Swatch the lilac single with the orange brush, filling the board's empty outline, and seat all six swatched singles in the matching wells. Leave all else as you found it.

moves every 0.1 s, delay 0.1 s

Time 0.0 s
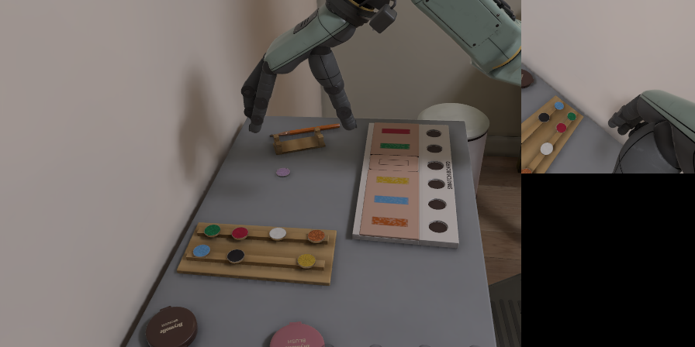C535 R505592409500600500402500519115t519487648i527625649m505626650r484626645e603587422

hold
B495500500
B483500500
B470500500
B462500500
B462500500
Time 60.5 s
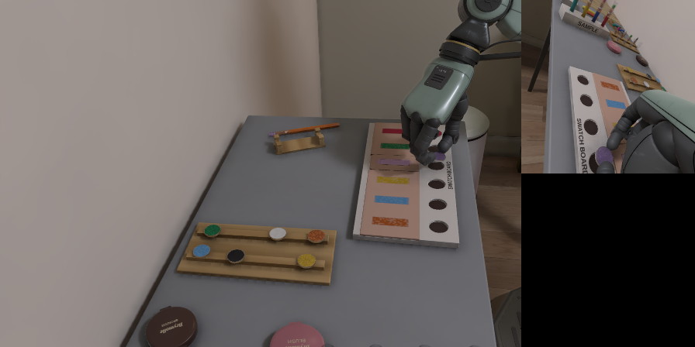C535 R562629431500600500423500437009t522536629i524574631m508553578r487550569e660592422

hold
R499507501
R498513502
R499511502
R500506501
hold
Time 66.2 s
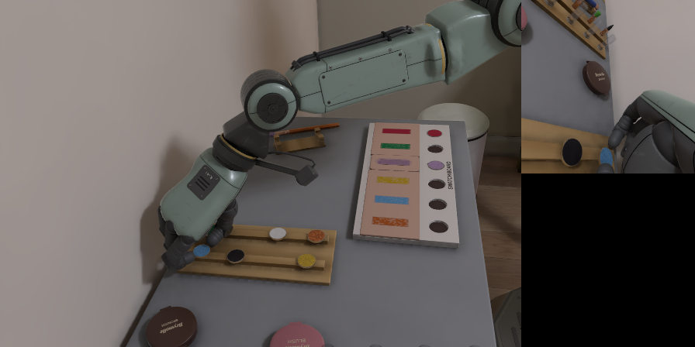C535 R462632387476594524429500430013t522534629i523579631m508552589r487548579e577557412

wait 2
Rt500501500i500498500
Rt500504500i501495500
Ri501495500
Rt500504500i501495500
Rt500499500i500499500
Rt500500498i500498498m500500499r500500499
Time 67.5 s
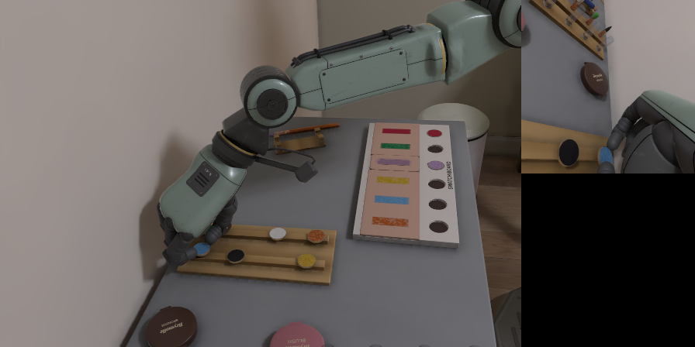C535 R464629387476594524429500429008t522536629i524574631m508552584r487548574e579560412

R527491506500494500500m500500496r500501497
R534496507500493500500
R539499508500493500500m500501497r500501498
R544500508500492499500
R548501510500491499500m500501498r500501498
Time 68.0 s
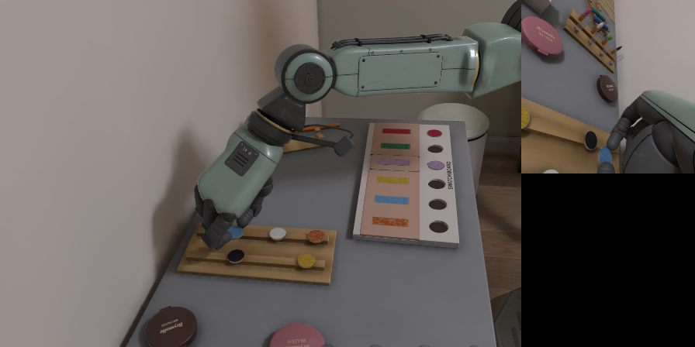C535 R480627390473594521438499422009t522536629i524574631m508553579r487549571e598576417

R550501511500491499500
R551501510500491499500
R550501510500491499500
R550501510500491499500
R550501510500491499500
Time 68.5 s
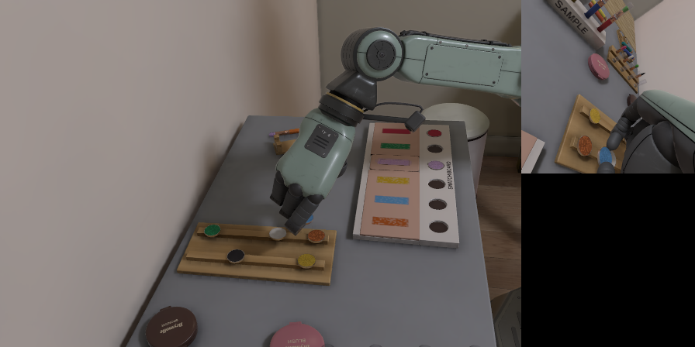C535 R510627395469594515454499411009t522536629i524574631m508553578r487550569e622587422

R550501511500491499500
R550501510500490499500
R549501510500490499500
R549501510501491499500
R548502510501491499500
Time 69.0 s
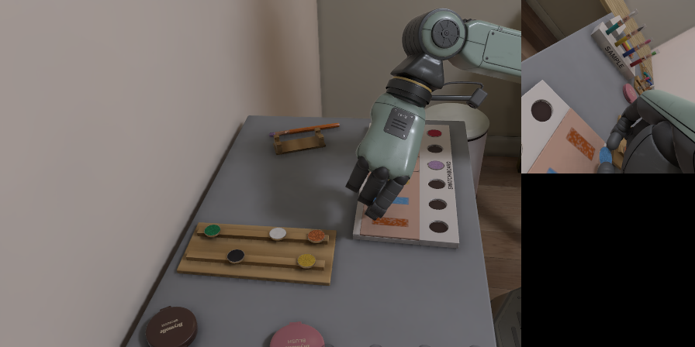C535 R538627401466594510470500405009t522536629i524574631m508553578r487550569e645592425

R546503509500492499500
R538504508500493499500
R526506505500495499500
R515506503500497499500
hold
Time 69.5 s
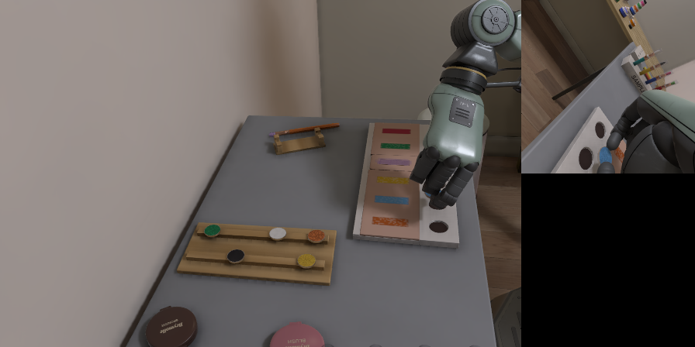C535 R555629404466594506481499402009t522536629i524574631m508553578r487550569e660592424

hold
hold
hold
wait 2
R501500500
hold
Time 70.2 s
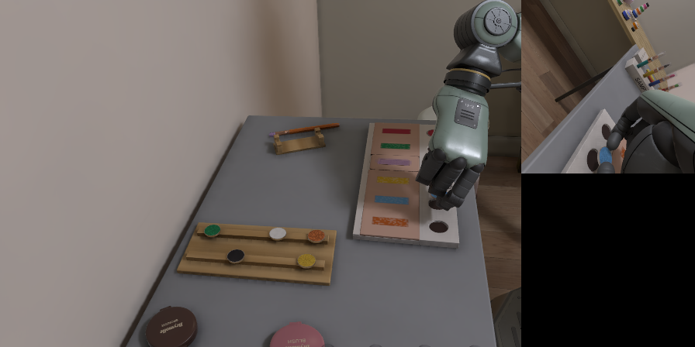C535 R556629404466594506482500402009t522536629i524574631m508553578r487550569e659592424

hold
hold
R499507500
R499512501
R500511501
R500506500
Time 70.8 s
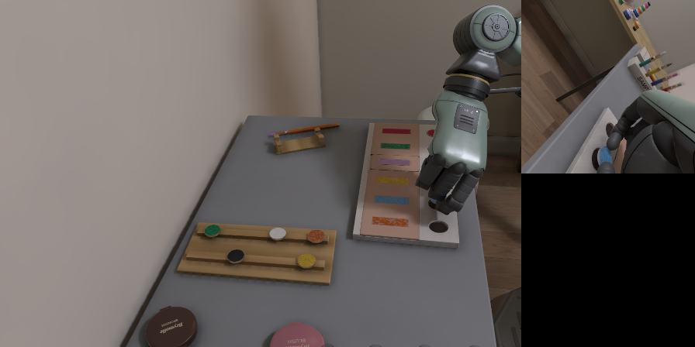C535 R556633404466594506481500402009t522536629i524574631m508553578r487550569e660592424

hold
hold
Rt501503499i500497499
Rt500501500i500499500
Rt500499500i500501500
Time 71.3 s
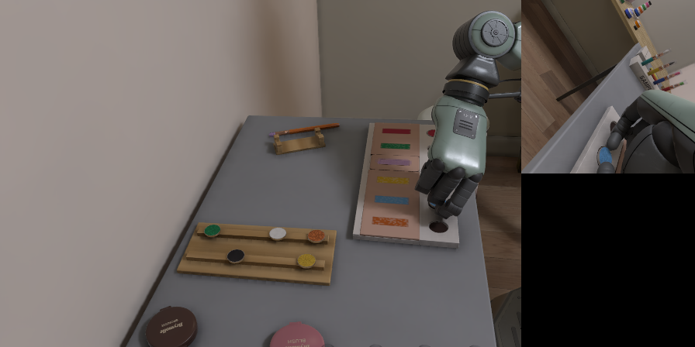C535 R556633404466594506482500402009t522536629i524574631m508553578r487550569e660592424

hold
Rt500498500i500502500
Rt500497500i500504500m500500502r500499502
hold
Rt500499500i500504500r500500501
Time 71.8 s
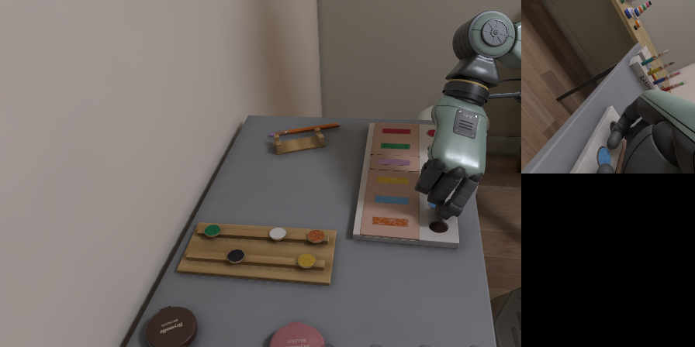C535 R556633404466594506482500402014t522533629i524578631m508553579r487549571e660592424

hold
R499494500500501499500i500501500
R495487499499504498500
R483485495498509496500i499500500m500499504r500499504
R470486491497513494500t500501500m500499506r500499506
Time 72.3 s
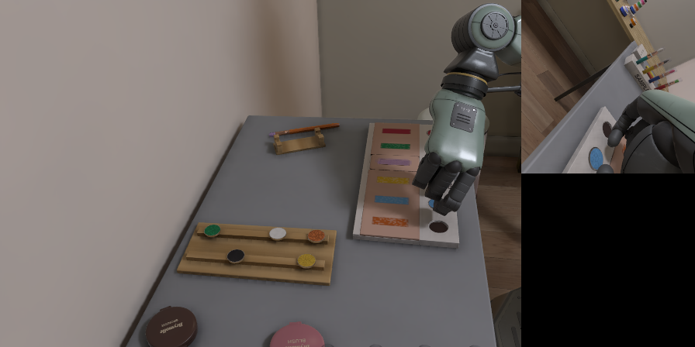C535 R553629403470595507475499403015t522533629i524580631m508553581r487550571e656592425

R461491488496515493500m500500507r500499507
R457497488495516493500m500500505
R457499488495516493500m500500504r500500503
R457499487496516494500
R457499487496516494500
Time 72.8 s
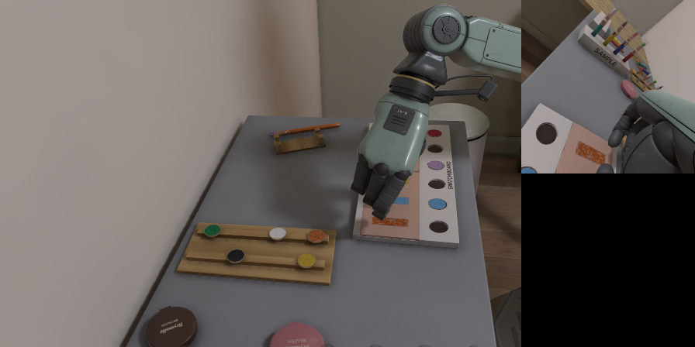C535 R528627396487599506444497417013t522533629i523580631m508552589r487549579e634590424

R457500488495516494500
R457501488495516493500
R460502489496515494500
R469504491497512496500
R480505495498508498500
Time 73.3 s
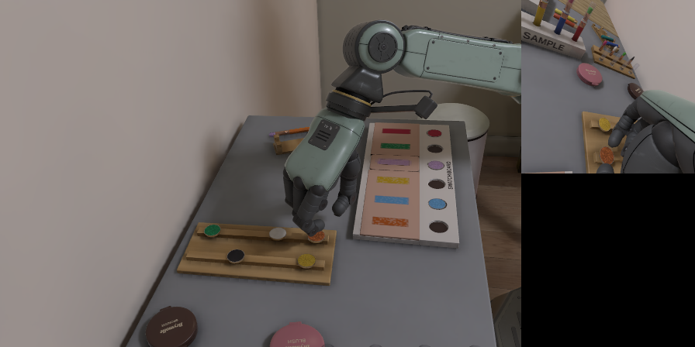C535 R509628390499600501425500434013t522533629i523580631m508552589r487549579e613584422

R491503498499504499500
R498502500
hold
hold
R500506500
